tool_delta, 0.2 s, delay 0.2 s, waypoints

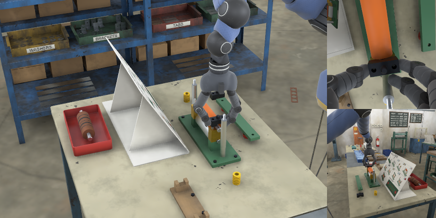R 142 901 1347, 0 100 0, 99 0 11, 38, tips 0 -31 176, 15 37 179, -15 23 176. Base. Camera 1034, -2 54 84, 100 3 0

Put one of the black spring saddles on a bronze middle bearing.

R500500513500500500485t500511497i500485497m500500500 B500500500
